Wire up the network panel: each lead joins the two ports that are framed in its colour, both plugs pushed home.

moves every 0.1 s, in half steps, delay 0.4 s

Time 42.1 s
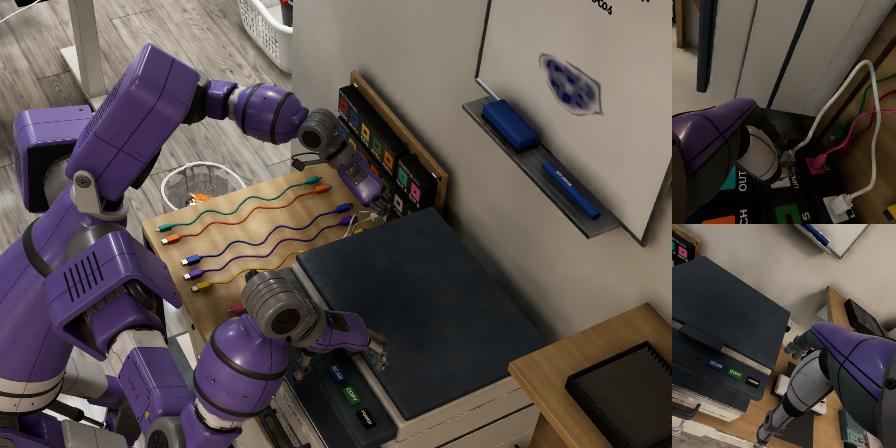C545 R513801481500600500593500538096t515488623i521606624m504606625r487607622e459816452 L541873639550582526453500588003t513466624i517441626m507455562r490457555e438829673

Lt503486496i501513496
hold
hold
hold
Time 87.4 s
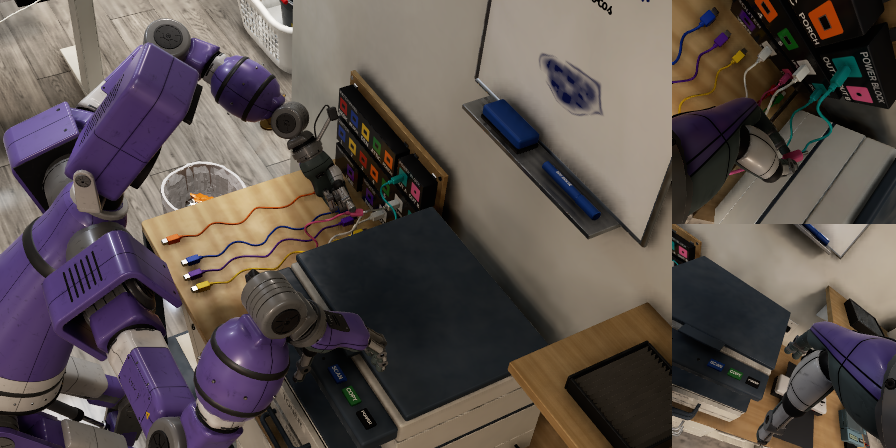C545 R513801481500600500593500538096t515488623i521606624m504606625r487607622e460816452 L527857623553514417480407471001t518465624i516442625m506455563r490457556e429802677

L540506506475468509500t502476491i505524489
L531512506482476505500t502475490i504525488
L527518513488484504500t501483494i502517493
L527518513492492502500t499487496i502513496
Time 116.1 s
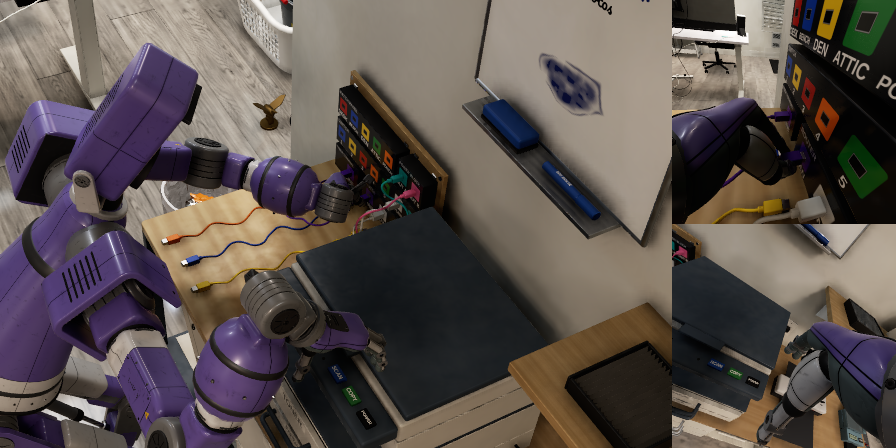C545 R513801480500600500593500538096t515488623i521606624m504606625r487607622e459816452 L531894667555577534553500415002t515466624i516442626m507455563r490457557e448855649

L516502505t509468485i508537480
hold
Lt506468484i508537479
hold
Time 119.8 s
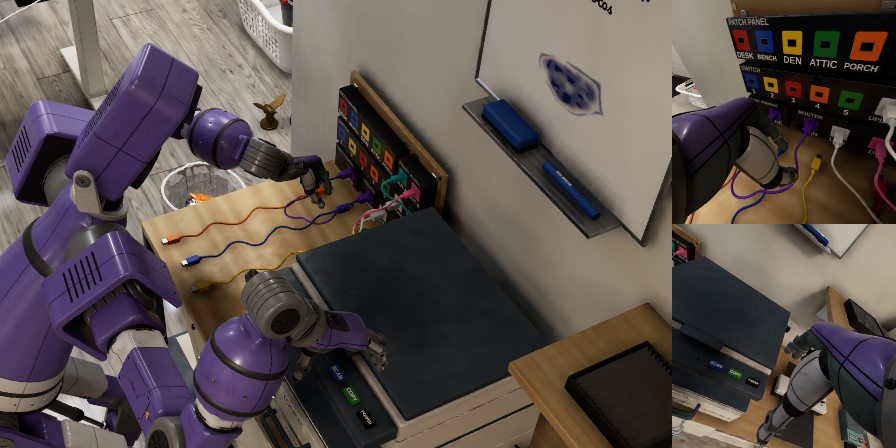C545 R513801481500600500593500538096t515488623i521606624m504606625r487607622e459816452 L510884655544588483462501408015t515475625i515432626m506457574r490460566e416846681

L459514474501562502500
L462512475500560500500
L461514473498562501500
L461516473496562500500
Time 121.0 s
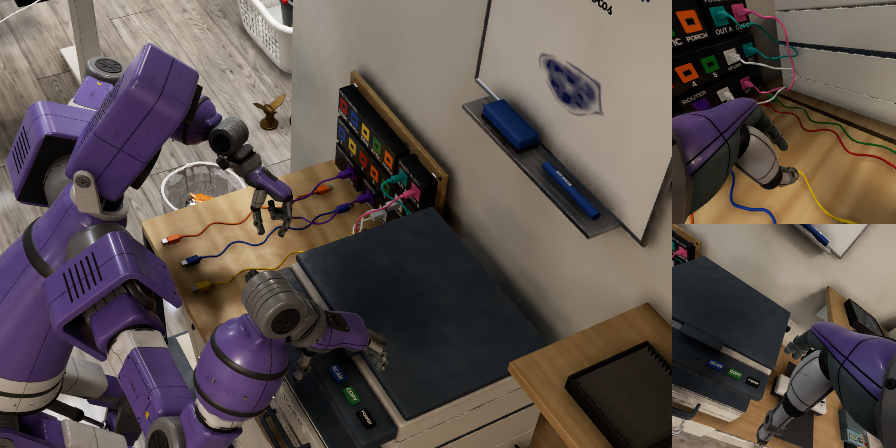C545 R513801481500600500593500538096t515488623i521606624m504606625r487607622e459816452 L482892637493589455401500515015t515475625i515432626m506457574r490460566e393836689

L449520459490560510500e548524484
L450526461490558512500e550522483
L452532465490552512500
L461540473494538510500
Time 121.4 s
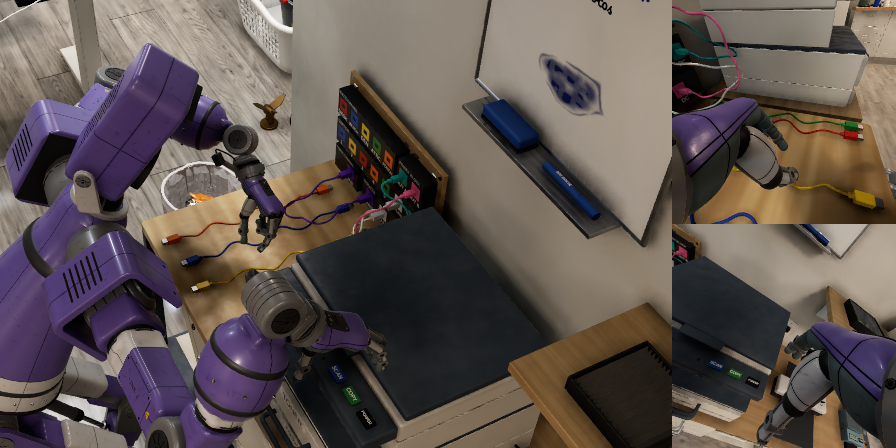C545 R513801481500600500593500538096t515488623i521606624m504606625r487607622e459816452 L471896629467584456420500560015t515475625i515432626m506457574r490460566e400842686

L474542482498522505500
L486528491
hold
L500500500500500500500
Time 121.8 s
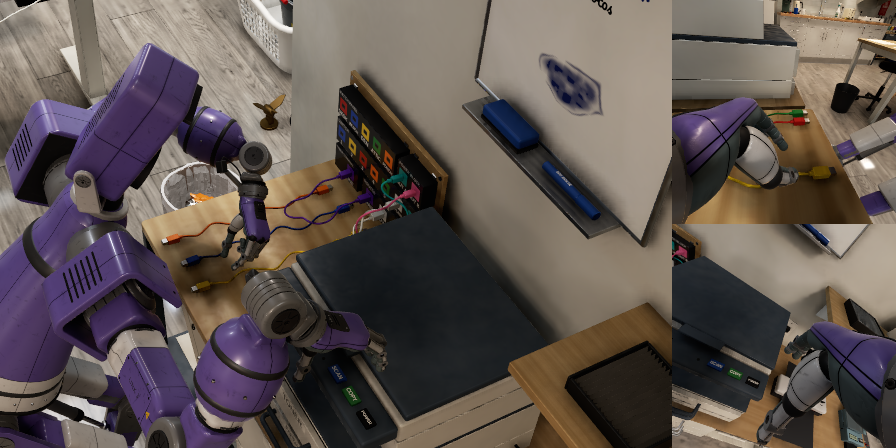C545 R513801481500600500593500538096t515488623i521606624m504606625r487607622e459816452 L460901622446578468450501586015t515475625i515432626m506457574r490460566e409848682

hold
L499500498
L484508491
L466516484
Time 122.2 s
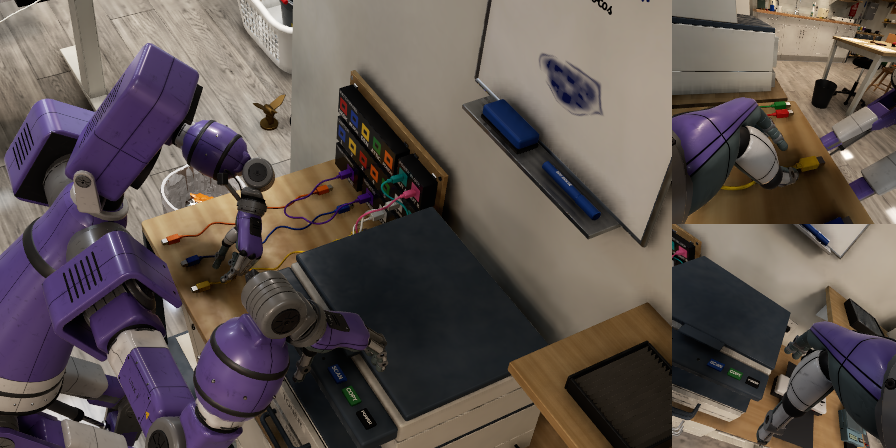C545 R513801481500600500593500538096t515488623i521606624m504606625r487607622e459816452 L457906620443577471455500590015t515475625i515432626m506457574r490460566e410849681

L464520483
L473520487
L485522492
L491522496
L497514499
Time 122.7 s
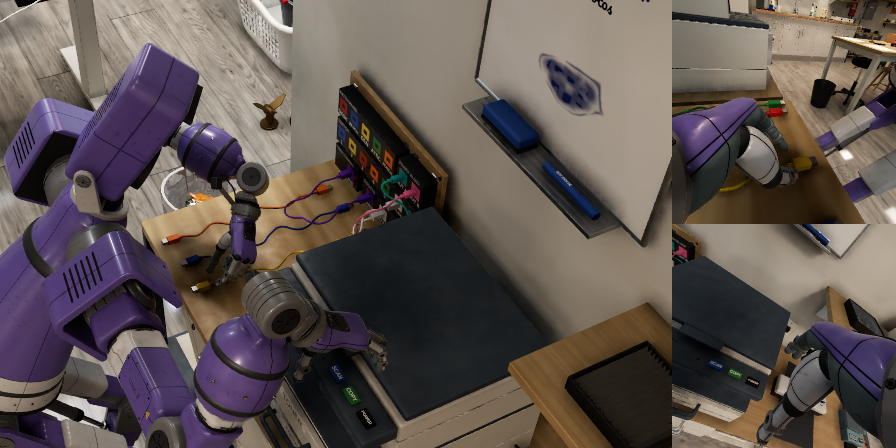C545 R513801481500600500593500538096t515488623i521606624m504606625r487607622e459816452 L453908618443577471455500589015t515475625i515432626m506457574r490460566e408850682

L500506500
hold
Lt499496500i500503500
Lt499494500i500505500
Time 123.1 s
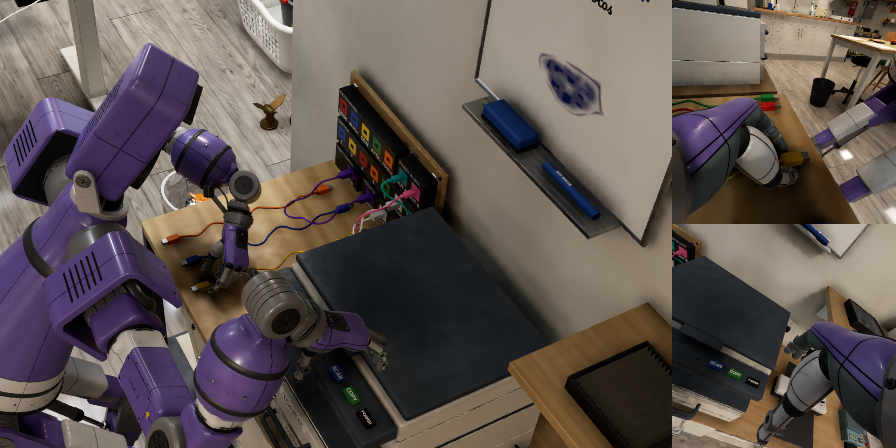C545 R513801481500600500593500538096t515488623i521606624m504606625r487607622e459816452 L450912617443577471455500589015t516474625i515432626m506457574r490460566e406852681

Li500506500
Lt499494500i500507500
Lt499495500i500507500
Lt498494499i500508499
Lt499494499i501509499
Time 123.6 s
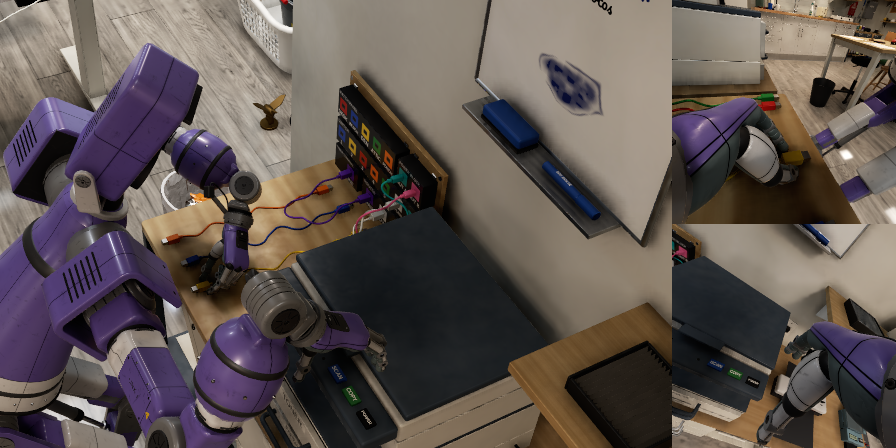C545 R513801481500600500593500538096t515488623i521606624m504606625r487607622e459816452 L450912617443577471455500589009t516470625i516435626m506457574r490460566e406852681

Lt499492498i501510497
Lt501481493i503521492m500500497r500500498
Lt502470487i505530485r500500497
Lt503468485i506531484m500500497r500500497
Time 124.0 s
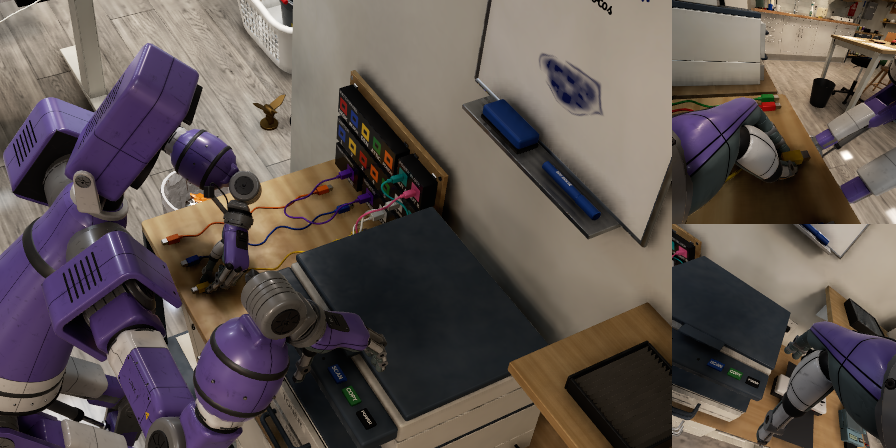C545 R513801481500600500593500538096t515488623i521606624m504606625r487607622e459816452 L450912616443577471455500589004t516467625i516439627m506457574r490460566e406852681

Lm500500497r500500497
Lm500500497r500500497
Lt502470486m500500497r500500497
hold
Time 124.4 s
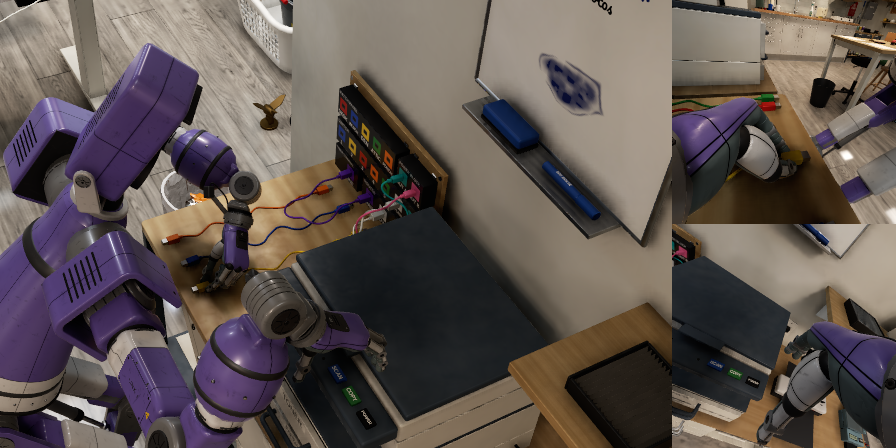C545 R513801481500600500593500538096t515488623i521606624m504606625r487607622e459816452 L450912616443577471455500589002t516466625i516441626m506457572r490460563e406852681

L500498500m500500497r500499497
L501476502
L505446504500498500500t503473488i505528486m500500497
L506418508501492497500t502481493i503521492m500500497r500499498e486456521
L507400510503488496500t501486495i502515494
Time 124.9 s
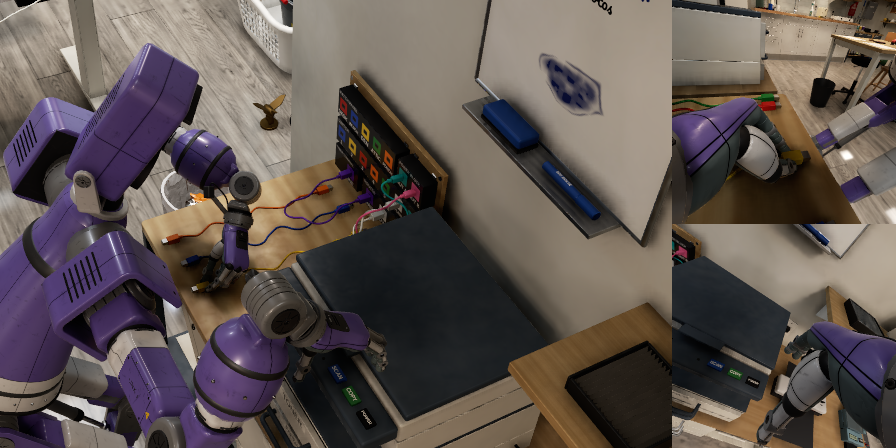C545 R513801481500600500593500538096t515488623i521606624m504606625r487607622e459816452 L450912617443577471455500589001t516465624i516441626m506456568r490460559e406852681

L508382511503486496500m500499498r500499499
L507374512503484496500t501484494i503517493r500499500
L508368514503482494500t502481493i504520492
L507370512503482494500t502478492i504523491e472442515
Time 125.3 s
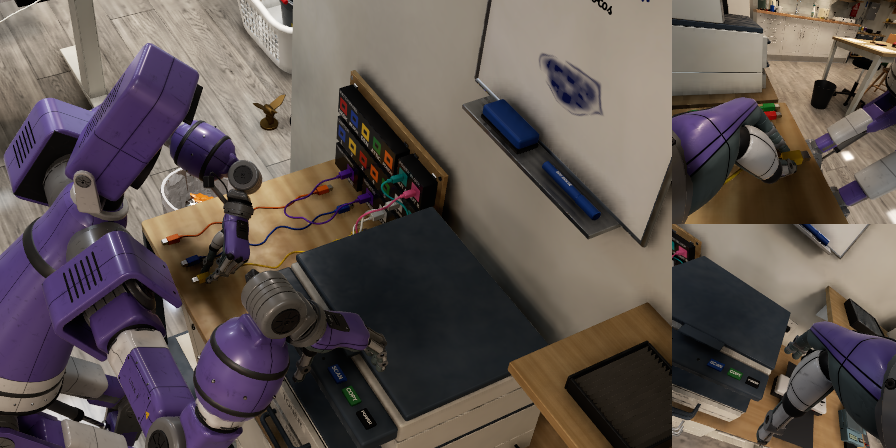C545 R513801481500600500593500538096t515488623i521606624m504606625r487607622e459816452 L450903617444577470453500588002t516466624i516441626m506456564r490458557e404847684

L508370511503482496500t502475490i504526489e477446512
L508374511503482496500t503472488i502529486e486450508
L508380511501482497500t506470487i502531484
L506390511500482500500
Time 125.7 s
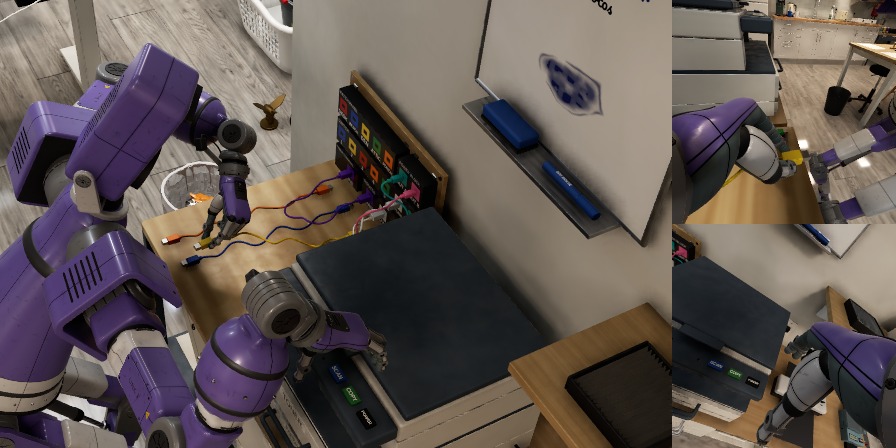C545 R513801481500600500593500538096t515488623i521606624m504606625r487607622e459816452 L453874620452581466442500581003t516466624i518441626m506455563r490457556e396833689

L506392511500480500500
L507394510500478500500t506469486
L509398509500478500500
L511408508500478500500e504466500
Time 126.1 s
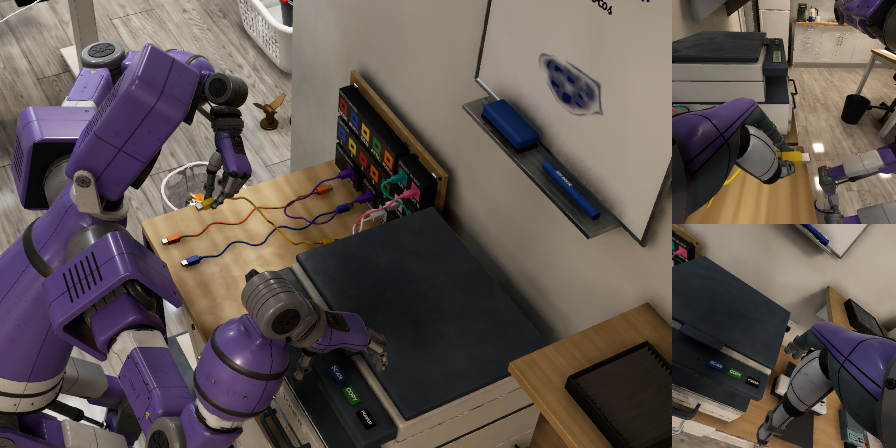C545 R513801481500600500593500538096t515488623i521606624m504606625r487607622e459816452 L454849622459583462432500573002t514465624i516441626m506455562r490457556e394824690

L518436508502468499500
L524472507504458498500
L526504506507448496500
L527524504511442494500
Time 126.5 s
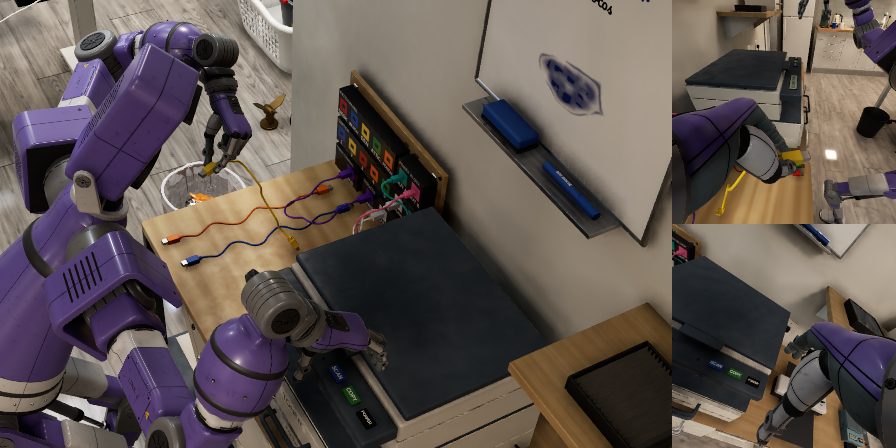C545 R513801481500600500593500538096t515488623i521606624m504606625r487607622e459816452 L456830624464583457423500563002t516465624i516441626m506455562r490457556e394819690

L532542505510440497500
L540556508508440498500
L547568511504448498500
L548572513502458499500
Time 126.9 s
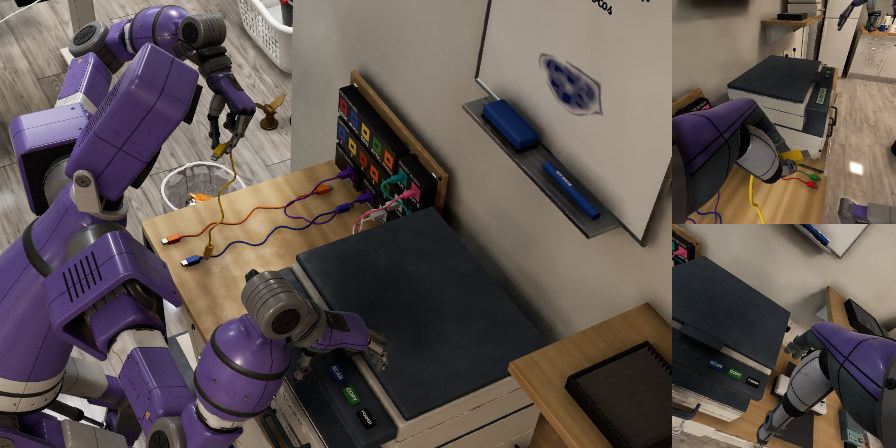C545 R513801481500600500593500538096t515488623i521606624m504606625r487607622e460816453 L462822625482585451406500533002t517465624i516441626m506455562r490457556e388815690

L542558516502474499500
L541544521504482500500
L544538531510472502500t503472488i505528487e527500499
L547538541516456505500t502480493i503520492
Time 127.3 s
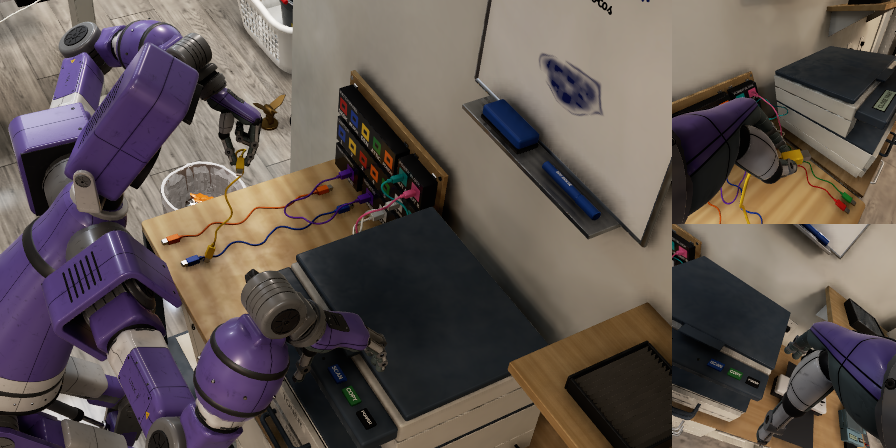C545 R513801481500600500593500538096t515488623i521606624m504606625r487607622e460816453 L470833627501588452400500498002t517465624i516441626m506455562r490457556e386816690

L547536550517444507500t503479492i504521491
L546536557517440507500t503476491i504524490
L542536562515438508500t503473489i503527487
L539534561514436509500t505471487i500530484
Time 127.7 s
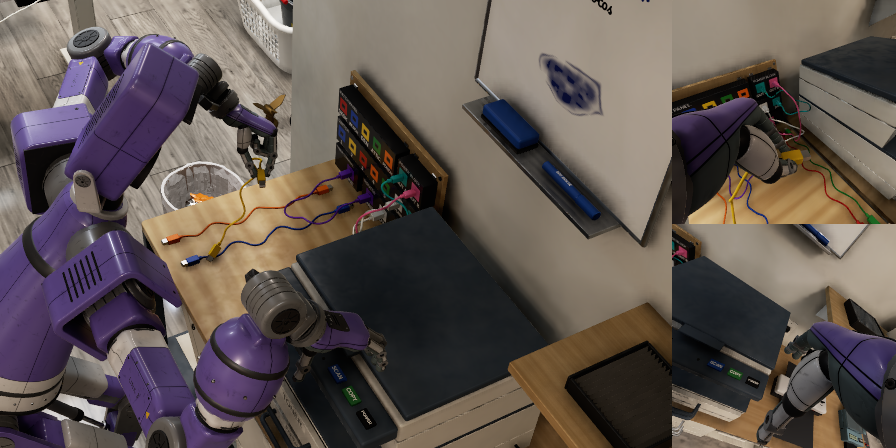C545 R513801481500600500593500538096t515488623i521606624m504606625r487607622e460816453 L481844633511590457403500475002t517466624i516441626m506455562r490457556e392818690

L536532558508436507500t506470486i501532483
L534530555505436504500t507470486i504531484e560500484
L531530554503434501500
L530528552500434496500
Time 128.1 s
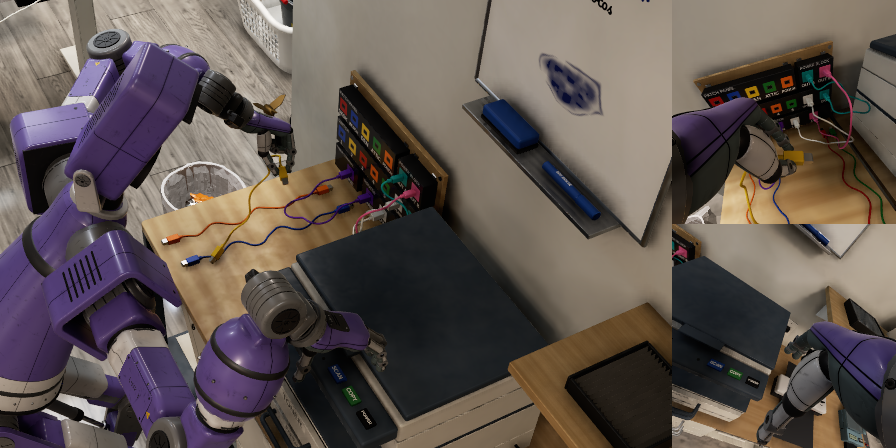C545 R513801481500600500593500538096t515488623i521606624m504606625r487607622e460816453 L489851643519594472418500442002t515465624i521441626m506455562r490457556e401819690

L529530550497436490500
L528530548497440486500
L527530551500440482500t500470487i506530485
L528532553500440479500t499473489i506528487e534522484
